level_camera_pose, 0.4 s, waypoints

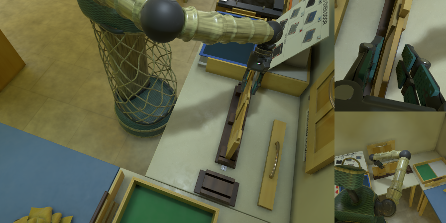R 349 801 623, -16 89 -42, -94 0 35, 34. Camera 1003, 0 85 53, 100 0 0
R587700406484589458406500535034

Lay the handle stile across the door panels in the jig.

R589685403484589458406500535052
